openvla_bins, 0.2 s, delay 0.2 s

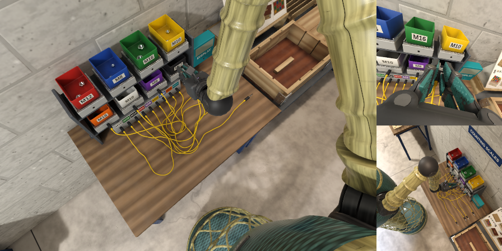R -14 -193 802, -43 -53 73, 87 -46 18, 13. Camera 984, -2 -40 -92

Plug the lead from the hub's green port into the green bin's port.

108 129 129 127 123 118 0
